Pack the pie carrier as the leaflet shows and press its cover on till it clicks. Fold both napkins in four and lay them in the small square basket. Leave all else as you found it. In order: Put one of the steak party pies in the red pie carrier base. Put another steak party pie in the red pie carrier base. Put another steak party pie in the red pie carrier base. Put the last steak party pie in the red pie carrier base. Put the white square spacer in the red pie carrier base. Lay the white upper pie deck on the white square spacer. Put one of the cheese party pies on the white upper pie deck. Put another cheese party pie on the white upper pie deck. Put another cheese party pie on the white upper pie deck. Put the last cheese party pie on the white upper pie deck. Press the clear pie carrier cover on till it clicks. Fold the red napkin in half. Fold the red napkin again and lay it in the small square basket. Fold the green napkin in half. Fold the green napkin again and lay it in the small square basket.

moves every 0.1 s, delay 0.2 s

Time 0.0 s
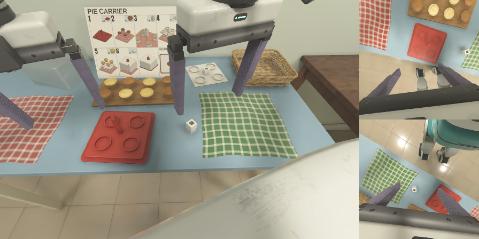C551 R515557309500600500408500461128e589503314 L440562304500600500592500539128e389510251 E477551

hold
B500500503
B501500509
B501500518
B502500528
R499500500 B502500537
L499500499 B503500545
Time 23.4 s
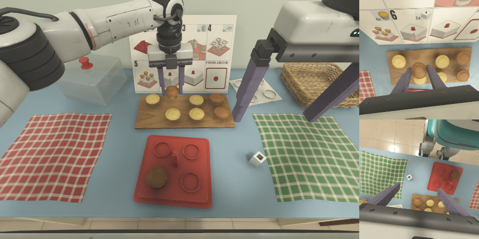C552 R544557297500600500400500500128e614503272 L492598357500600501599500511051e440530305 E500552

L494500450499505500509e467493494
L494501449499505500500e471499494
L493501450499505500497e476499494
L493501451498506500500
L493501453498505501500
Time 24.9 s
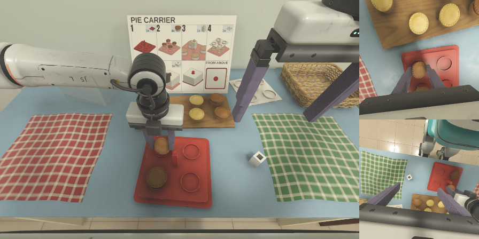C552 R544557297500600500400500500128e614503273 L486610309500600500600500492051e411532300 E500552

L501498501500500500497
hold
hold
L500500500500500500510
L499503500
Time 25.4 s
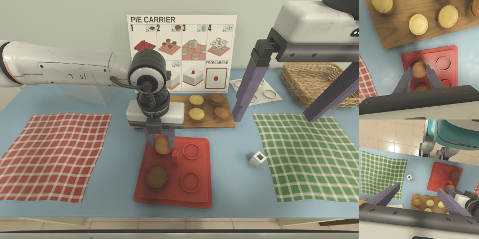C552 R544557297500600500400500500128e614503272 L486608309500600500600500492046e412532300 E500552

L498508500500500500503
L497510500
L499508500501500500500
L500504500501500500497
hold
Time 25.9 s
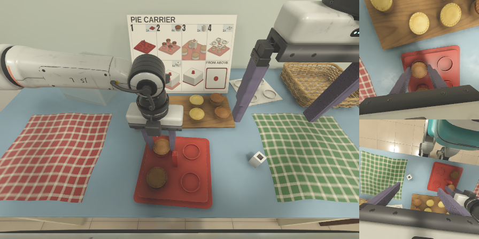C552 R544557297500600500400500500128e614503272 L485610309500600500600500492055e411533300 E500552

L500503500500500500497
L500502500500500500497
hold
hold
hold
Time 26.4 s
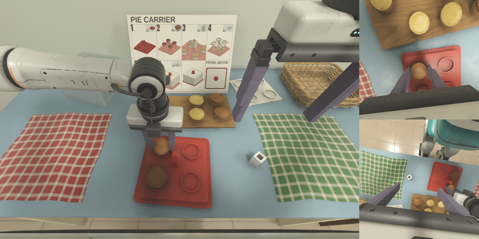C552 R544557297500600500400500500128e614503272 L485611309500600501600500492053e411533300 E500552

L500500500500500500497
hold
hold
L500500500500500500519
hold
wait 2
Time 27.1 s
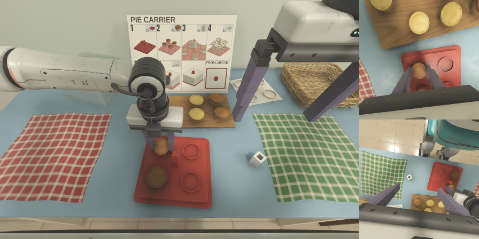C552 R544557297500600500400500500128e614503272 L485611309500600501600500492049e411533300 E500552

hold
hold
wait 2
R500504506500503500496 L500491500
R499509514500506500490 L500481500
R498513521500509500500 L500472500
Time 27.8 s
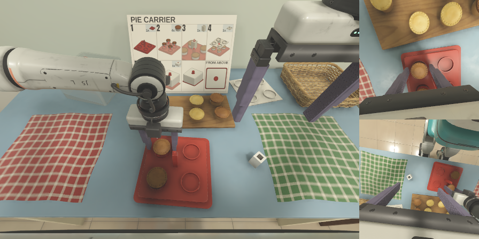C552 R544557297500600500400500501128e614503272 L485611309500600500600500492070e411533300 E500552

R498516526500512500480 L498466501
R498520531500515500500 L491463506500499500500
R497523535501516500491e490505513 L483465513500497500500
R497524536501516500500e489505513 L473475521499496500500
R497523537501517500491e488506514 L465486526499495500500
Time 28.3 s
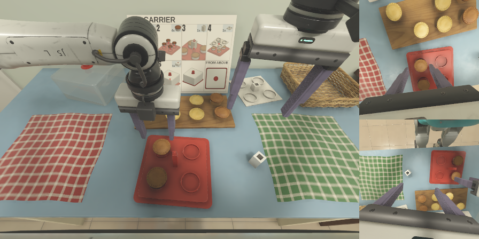C552 R543566310500600499403500523099e611506278 L483594311500600501600500493070e409526299 E500552

R497523537501517500500 L462492529500495500500
R497523537501517500491 L462493529500495501500
R498524537501517500500 L462493529500495501500
R498523536501517500492 L462492529500495500500
R498520529501516500500 L463493528501495500500e487497490
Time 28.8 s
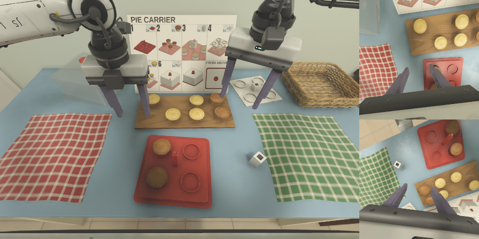C552 R541579330500600499415500552081e603510286 L464587325500600500600500502070e397523292 E500552

R498518522501514500500 L465493526501495501500
R499519517501509500500 L470494523500496501500
R499523515501504500500 L476495519500496501500
R499527510 L482497513
R499527504e498509503 L488498509501498500500
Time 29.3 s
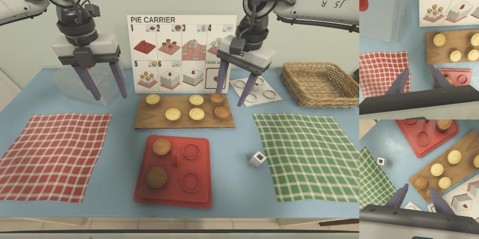C552 R540590344500600500429501571073e596515293 L445583340500600500599500511070e391523288 E500552

R500521501 L494499505
R500515500
R500508500
hold
hold
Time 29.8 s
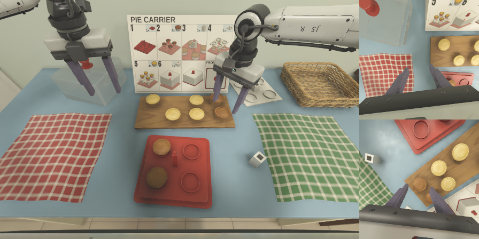C552 R540602346500600500430500571073e594520295 L441582343501600501599499513070e391523287 E500552

R500508500500500500497
R499516500
R499521500
R500521500500500500497
R500519499
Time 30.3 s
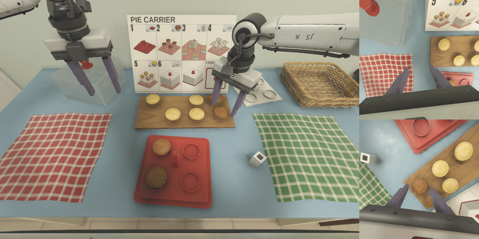C552 R540606346500600500430500571070e594522296 L441582343500600501599500513070e391523287 E500552

R499514500
R499507500
R500502500
R500500500
hold
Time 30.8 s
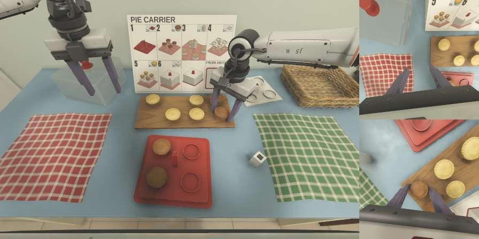C552 R540614345500600500430500571069e593527297 L441582343500600501599500513070e391523287 E500552

R500500500500500501497
hold
R500500500500500500500
hold
R500500500500500500497
hold
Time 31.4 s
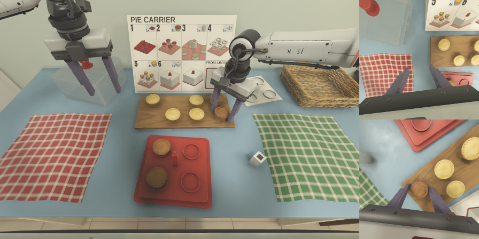C552 R540614345500600500430500571066e594527296 L441582343500600501599500513070e391523287 E500552

R500500500500500500497
hold
R500500500500500500497
hold
R500500500500500500497
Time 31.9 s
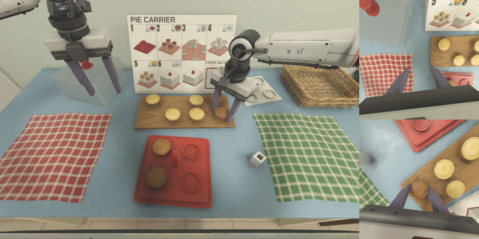C552 R540614345500600500430500571060e594527296 L441582343500600501599500513070e391523287 E500552

hold
hold
R500500500500500500497
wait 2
R500500500500500500497
R500498500
R500490500
R500480500500500500497
R499472499
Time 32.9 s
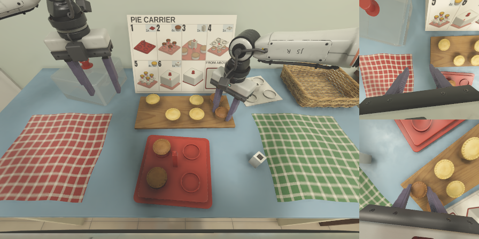C552 R540614345500600500430500571051e594527296 L441582343500600501599500513070e391523287 E500552

R497470497
R491475489500501500500
R484484479e498485498
R476492470500502500500
R471498464500502500500
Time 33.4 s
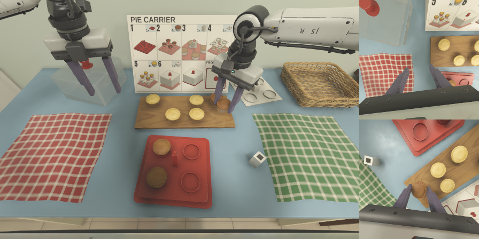C552 R538601343500600500430500571049e595520295 L441582343500600501599500513070e391523287 E500552

R469500461500502500500
R468500460499502500500
R468500460499502500500
R469500461499502500500
R473503465
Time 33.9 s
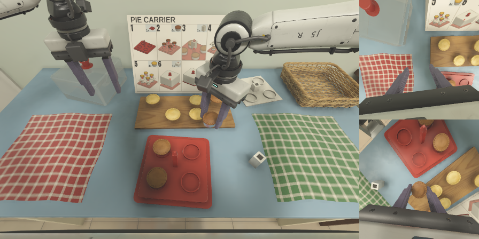C552 R523599324500600501433500574049e591515296 L441582343500600501599500513070e391523287 E500552

R478507472500501501500
R486517482e487503505
R493524491499501500500
R498523497
R500518500
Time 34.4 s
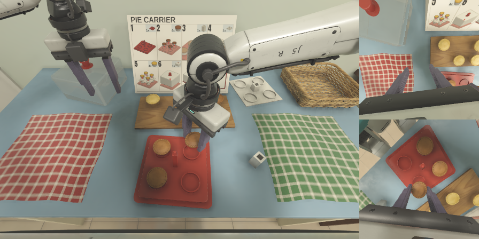C552 R510603308500600501435499576049e582515299 L441582343500600501599500513070e391523287 E500552

R500514501
R500512500
R500507500
hold
hold
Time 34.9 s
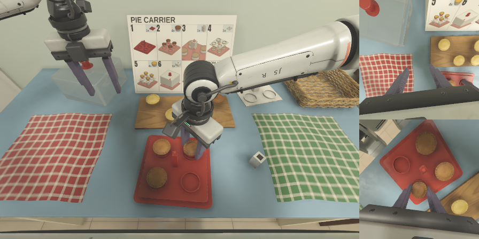C552 R509613307500600500435500576049e579520301 L441582343500600501599500513070e391523287 E500552

R500499500500500500519
hold
hold
R500500500
hold
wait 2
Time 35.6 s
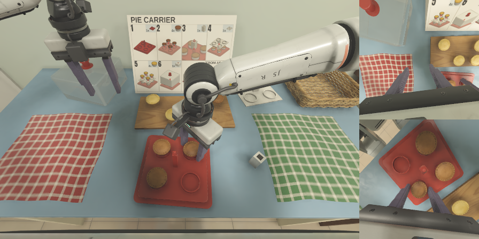C552 R509613307500600500435500576068e579520301 L441582343500600501599500513070e391523287 E500552

hold
R500491500
R500480500
R502472503
R505470509
R510477521500501500500
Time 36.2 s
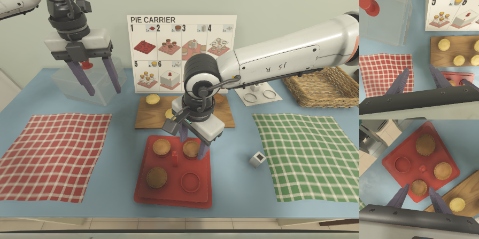C552 R509607307500600500435500576068e580518300 L441582343500600501599500513070e391523287 E500552

R515488532500503500500
R519496540500505500500e509501497 L500500500
R522499543500505500500e507503498
R522499545500504500500e506505499
R523500545500504500500
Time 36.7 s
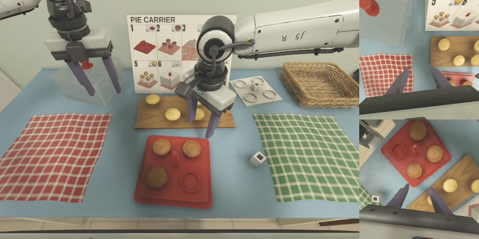C552 R517599322500600500439500579068e585515298 L441582343500600501599500513070e391523287 E500552

R523501545501504499500
R522501546501504499500
R521500545501504500500
R520500543501504500500
R518502537501504499500
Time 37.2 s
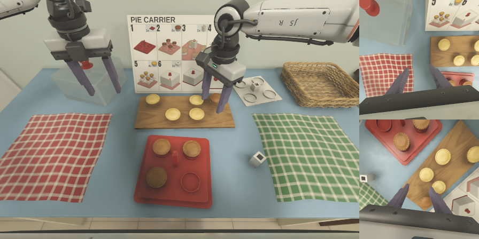C552 R529599347500600499445501584068e586519299 L441582343500600501599500513070e391523287 E500552

R514505530501504500500
R510512522
R507519515
R504525508501500499500
R501526504
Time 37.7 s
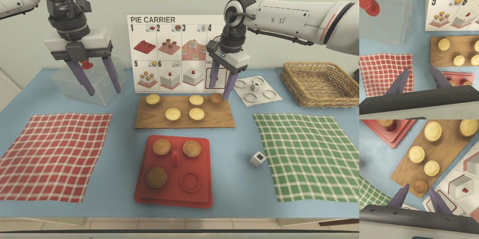C552 R537603363499600499450500587068e579525302 L441582343500600501599500513070e391523287 E500552

R500522501
R500516500
R500508500
hold
hold
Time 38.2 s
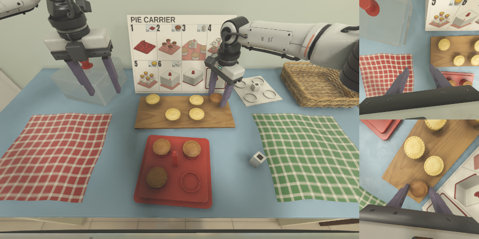C552 R538614365500600500450500587068e577531303 L441582343500600501599500513070e391523287 E500552

hold
R500500500500500500497
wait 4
R500500500500500500497
hold
R500500500500500500497
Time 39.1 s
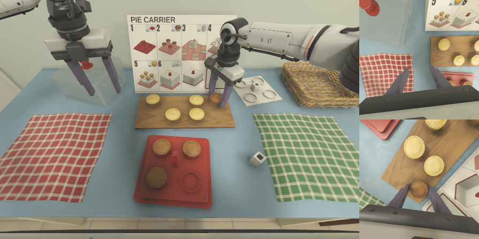C552 R538614365500600500450500587065e577532303 L441582343500600501599500513070e391523287 E500552

hold
R500500500500500500497
hold
R500500500500500500497
hold
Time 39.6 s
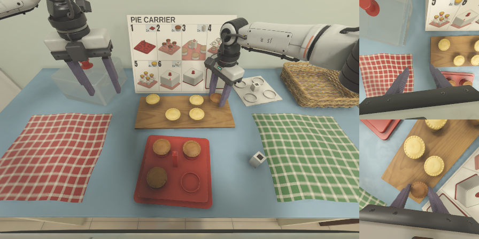C552 R538614365500600500450500587057e577532303 L441582343500600501599500513070e391523287 E500552

hold
R500500500500500500497
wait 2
R500500500500500500497
hold
R500495500
R500486500500500500497
R500476499500500500496
R500470498500500500509
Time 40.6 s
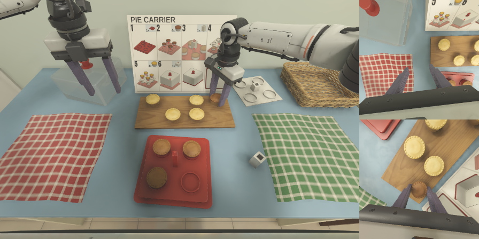C552 R538613365500600500450500587051e577531303 L441582343500600501599500513070e391523287 E500552

R498471492e507480496
R495480484
R496491487
hold
hold
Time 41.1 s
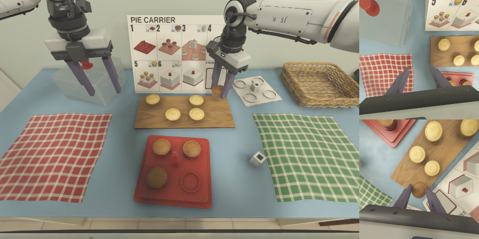C552 R537600361500600500450500587048e581523301 L441582343500600501599499513070e391523287 E500552

R500500500500500500500
hold
R500500499
R498500492500502500500
R495499483500504500500
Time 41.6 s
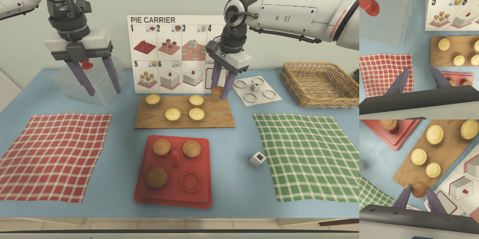C552 R537600360500600500450500587050e582522301 L441582343500600501599500513070e391523287 E500552

R493498474500506500500
R491499467500507500500
R490499460500509500500
R488498455499510500500
R487497453499511500500
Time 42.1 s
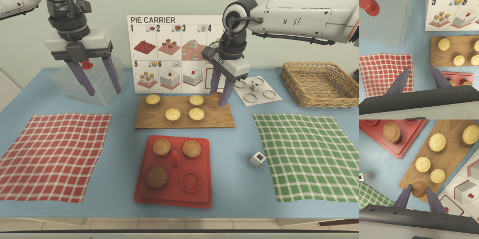C552 R534599349500600501458499591050e587520298 L441582343500600501599499513070e391523287 E500552

R487498453499511501500e510488492
R487498453499510501500
R487498452499510500500
R487499453499511500500
R487499454499511500500
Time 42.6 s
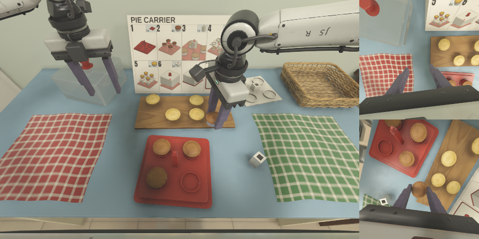C552 R527598324500600501476499597050e594514294 L441582343500600501599499513070e390523287 E500552

R485499454499511500500e492489500
R482499455499511500500e485488503
R477501457499510500500e478491507
R474502461499508501500e472493508
R476507468499506501500
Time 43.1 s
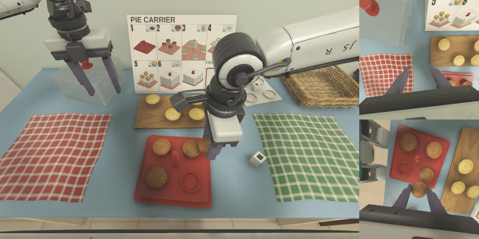C552 R519598299500600501497499600050e590508293 L441582343500600501599500513070e391523287 E500552

R480512475499505500500
R487519485
R495524494
R499521499
R500516500
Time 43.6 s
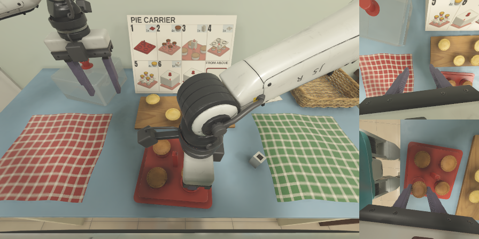C552 R508603283501600500507500600050e575508298 L441582343500600501599500513070e391523287 E500552

R500513500
R500511500
R500506500
R500502500
hold
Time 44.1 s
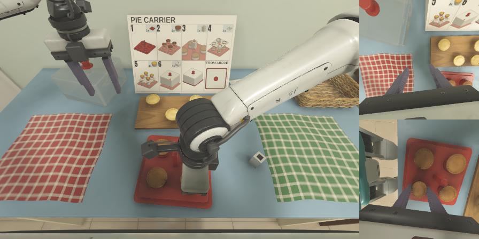C552 R507613283500600500507500600050e573513300 L441582343500600501599500513070e391523287 E500552

hold
R500501500500500500517
hold
hold
hold
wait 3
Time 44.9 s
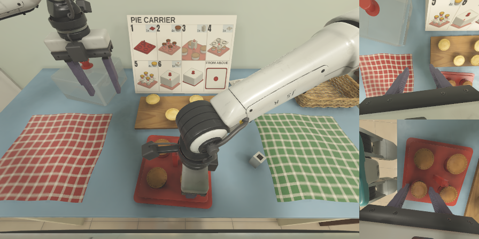C552 R507613283500600500507500600067e573513301 L441582343500600501599500513070e391523287 E500552

hold
R500490500
R501480500
R502471501e509481492
R504467502500501500500
R510472503500504500500
R517481505500508500497
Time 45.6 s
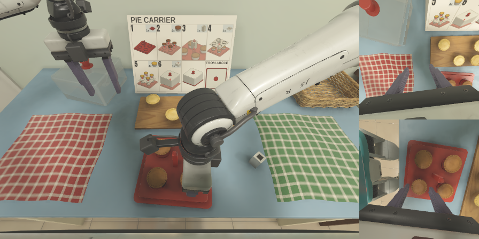C552 R507605283500600500507500600067e575509299 L441582343500600501599500513070e391523287 E500552

R527490508500513500500
R533496510500517500500
R537499511499518499500
R539500512500518499500
R539500512500518499496e536502477
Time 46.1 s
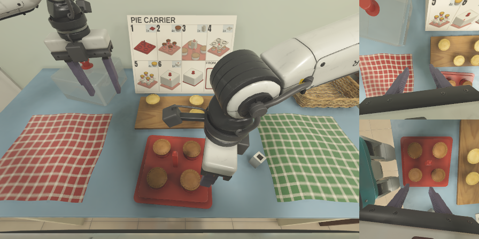C552 R519596286499600500526500597067e590504292 L441582343500600501599499513070e391523287 E500552

R539499512500518499494
R539499512500518499500
R539499512500519499500
R538499512500519500500
R537499512500517500497
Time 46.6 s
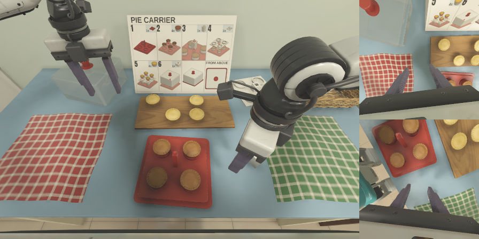C552 R540596293500600500557500582058e611508278 L441582343501600501599499513070e391523287 E500552

R529501509500515499500
R520503507500513499500e509503488
R514510505500508499500
R512518504
R507520502
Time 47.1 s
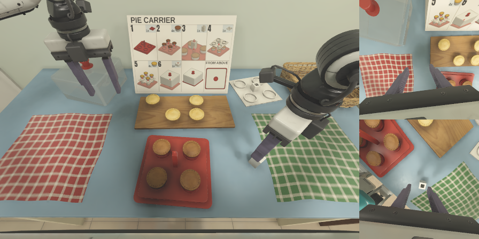C552 R557596298499600499580501561055e623513266 L441582343500600501599499513070e390523287 E500552

R502516501
R500508500
hold
hold
hold
